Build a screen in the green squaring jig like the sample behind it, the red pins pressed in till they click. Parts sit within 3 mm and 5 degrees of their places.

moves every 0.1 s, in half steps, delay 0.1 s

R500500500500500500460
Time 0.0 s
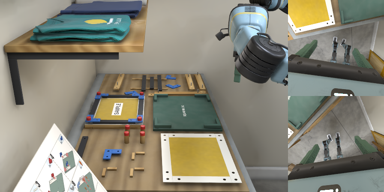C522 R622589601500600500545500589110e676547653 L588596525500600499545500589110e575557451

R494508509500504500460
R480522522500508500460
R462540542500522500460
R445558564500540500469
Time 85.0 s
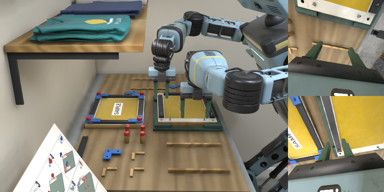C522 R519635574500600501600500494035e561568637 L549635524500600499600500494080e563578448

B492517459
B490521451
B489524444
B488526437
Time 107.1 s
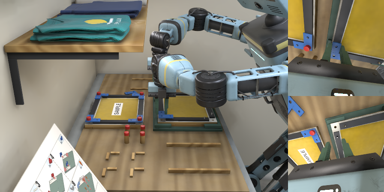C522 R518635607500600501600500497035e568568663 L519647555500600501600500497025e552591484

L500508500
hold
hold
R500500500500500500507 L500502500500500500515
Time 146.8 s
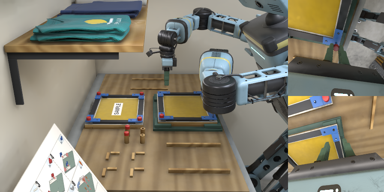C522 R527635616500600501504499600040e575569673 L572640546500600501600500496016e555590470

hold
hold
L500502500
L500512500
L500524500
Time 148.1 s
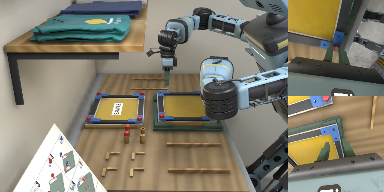C522 R528635616500600501504499600040e575569673 L572646546500600501600500496017e556594469

L498498500
hold
L500498500
hold
L500498500500500500515
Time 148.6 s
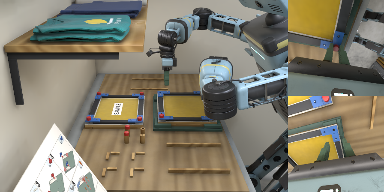C522 R527635616500600501504499600040e575569673 L572646546500600501600500496017e556594469

hold
hold
hold
R499500498 L500498500
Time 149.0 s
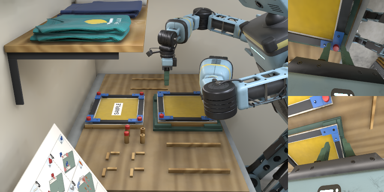C522 R527635616500600501504499600040e575569673 L572646546500600501600500496032e556594469

R492500484 L500480500
R483500463 L500460500
R472500437 L498450500e495464503
R466500421 L500454500
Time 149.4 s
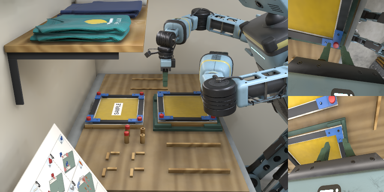C522 R524635608500600501504499600040e570569667 L571639546500600501600500496032e555589470

R470500431 L500472500
R477500451
R490500475
R498500493
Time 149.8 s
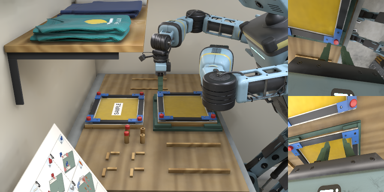C522 R519635597500600501504499600040e564569657 L571635546500600501600500496032e555587470

hold
hold
L500500500 B500500499
B500497490
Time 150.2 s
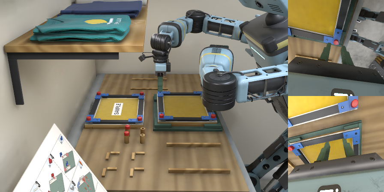C522 R519635597500600501504499600040e564569657 L571635546500600501600500496032e555587470

R500500500 B501492473
B501487455
B501483444
B501482440
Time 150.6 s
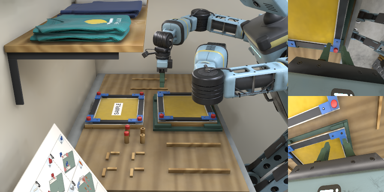C522 R524635618500600501516499599040e577569672 L571635561500600501599500484032e545587487

B501483443
B501486453
B500491470
B500497488
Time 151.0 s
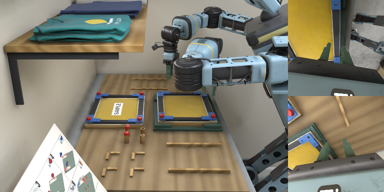C522 R534635642500600501530499595040e594569688 L572635579501600500595500470032e537587510

hold
hold
hold
hold
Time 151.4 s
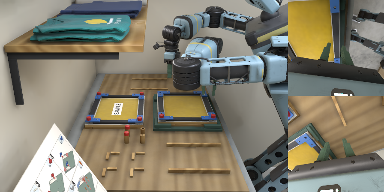C522 R534635641500600501530499595040e594569688 L572635578501600501595500470032e536587510

hold
hold
L496500498500500500503
L482500490
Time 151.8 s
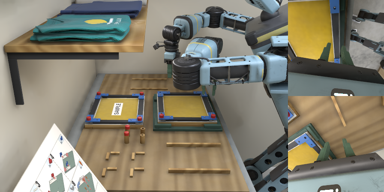C522 R535635642500600501530499595040e594569688 L572635578501600501595500470034e537587509

L460500477
L429502459500496500500
L403502446500492500500
L389502438500490500500
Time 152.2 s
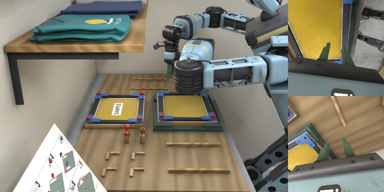C522 R535635642500600501530499595040e594569688 L557636571501600501596500473035e538587496

L387502436500488500500
L387502436500486500500
L387502438498486500500e519494444
L385504438498488502500e515490460
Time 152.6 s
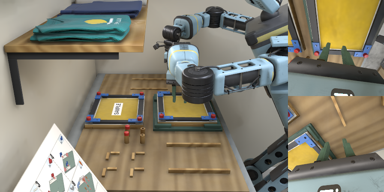C522 R535635642500600501530499595040e594569688 L536636558501600501598499481035e541587483

L385502438500488502500e511492472
L387502438500488502500e508496482
L387500438500488502500e504498492
L387500440500488502500e498496504
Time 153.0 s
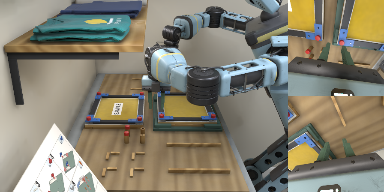C522 R535635642500600501530499595040e594569688 L507637543501600501600499491035e544585476

L391504442498490502500e492498516
L407510452498494502500e490500520
L429514465e490504522
L460516481500498502500e494504514
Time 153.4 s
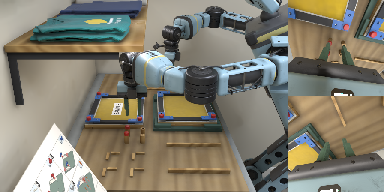C522 R535635642500600501530499595040e594569688 L489638533501600500600499496035e543585478

L484514494
L496510500
hold
hold
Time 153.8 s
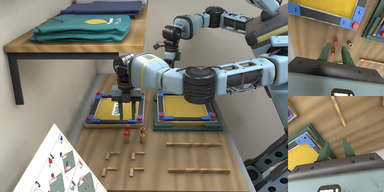C522 R535635642500600501530499595040e594569688 L485641531500600500600500497035e542586480

hold
L500512502
L500526502
L500534500
L500534498
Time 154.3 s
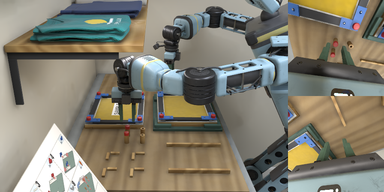C522 R535635642500600501530499595040e594569688 L485645532500600500600500497035e542588480

L500528498
L500522498
L500510500
hold
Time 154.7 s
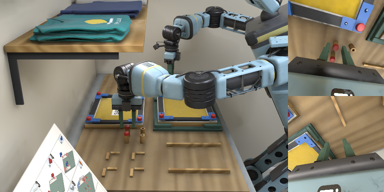C522 R535635642500600501530499595040e594569688 L485650531500600500600500497035e543590480

L500500500
hold
L500500500500500500465
hold
